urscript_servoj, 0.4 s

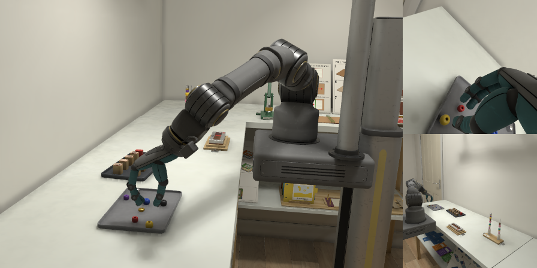R joints -80 66 -28 46 -11 61 82, 371 515 862, 0 1 -100, 99 -13 0, 20, tips 13 23 105, 20 55 105, 6 56 105. Torso joints 516. Base. Camera 182 1262 1174, 12 -97 -23, -99 -13 3
servoj([-1.3927, 1.1583, -0.4949, 0.8016, -0.1989, 1.0724, 1.4329])
rq_move(192)
set_thumb([0.013, 0.023, 0.105])
set_index([0.020, 0.055, 0.105])
set_middle([0.006, 0.056, 0.105])
set_torso([0.516])
set_base([0.000, 0.000, 0.0000])

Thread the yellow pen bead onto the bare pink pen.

servoj([-1.4006, 1.2070, -0.4947, 0.8134, -0.2026, 1.0337, 1.4667])
rq_move(193)
set_thumb([0.013, 0.023, 0.104])
set_index([0.020, 0.056, 0.105])
